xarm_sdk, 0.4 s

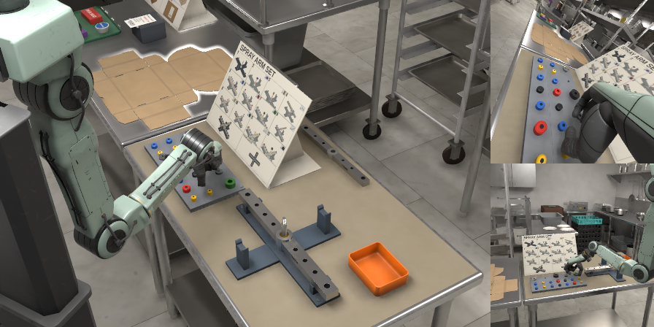R 557 26 48, 6 3 -100, 91 40 7, 11, tips 22 35 129, 23 78 130, 8 52 90, -13 48 80. Base. Camera -636 -864 1265, 66 42 -62, 50 -86 -4
arm.set_servo_cartesian([557.2, 26.0, 47.9, 176.2, -0.1, 113.5])
arm.set_gripper_position(84)
arm.move_thumb(22.4, 34.9, 129.0)
arm.move_index(23.5, 78.4, 130.4)
arm.move_middle(7.6, 52.4, 89.9)
arm.move_ring(-13.4, 48.4, 80.2)
base.move(0.0, 0.0, 0.0)

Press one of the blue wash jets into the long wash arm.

arm.set_servo_cartesian([557.9, 32.0, 20.7, 176.1, 0.0, 113.5])
arm.move_thumb(22.5, 35.0, 129.0)
arm.move_index(23.3, 78.6, 130.3)
arm.move_middle(7.6, 52.4, 90.3)
arm.move_ring(-13.4, 48.4, 80.4)
